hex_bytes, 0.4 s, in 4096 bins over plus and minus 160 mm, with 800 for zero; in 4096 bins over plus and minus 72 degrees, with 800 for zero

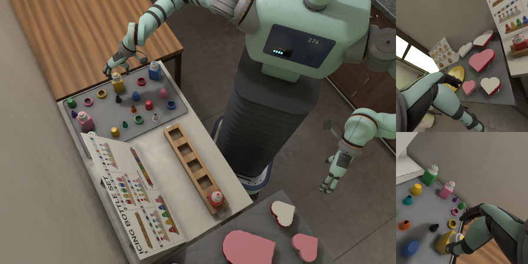R -244 998 726, 1 100 0, -94 1 -34, 54, tips 13 6 104, 18 72 105, 3 73 105. L 459 892 299, 0 100 0, 31 0 95, 81, tips 13 10 103, 18 -89 104, 3 -90 105. Base. Camera 1137, 6 90 44, 100 -7 0

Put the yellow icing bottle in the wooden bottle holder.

67B8888727FE7FF80753C8008008008008008008008008008038047FE800800800000800800800800800800800800800800800800
